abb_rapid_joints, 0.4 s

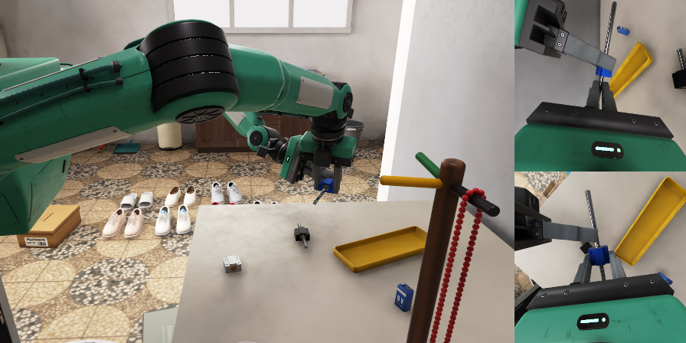R joints 110 15 -119 70 -61 63 -10, 732 -53 152, 12 18 -98, 82 -57 -1, 33. L joints 100 27 -123 90 124 15 72, 750 -9 152, 60 -76 -24, -21 14 -97, 7. Torso joints 561. Camera 451 -794 500, 15 92 -37, 99 -16 0
T_ROB_R: MoveAbsJ [109.7,15.3,-119.3,70.2,-61.0,63.2,-9.7], vmax, fine, tool0;
T_ROB_R: g_MoveTo 33.2;
T_ROB_L: MoveAbsJ [100.3,27.3,-122.8,90.5,123.9,15.0,72.4], vmax, fine, tool0;
T_ROB_L: g_MoveTo 6.9;
Set_torso [561.3];

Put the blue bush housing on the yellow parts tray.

T_ROB_R: MoveAbsJ [109.7,15.3,-119.4,70.2,-61.1,63.3,-9.6], vmax, fine, tool0;
T_ROB_R: g_MoveTo 23.5;
T_ROB_L: MoveAbsJ [100.7,27.1,-123.3,90.9,124.7,15.4,72.0], vmax, fine, tool0;
T_ROB_L: g_MoveTo 35.9;
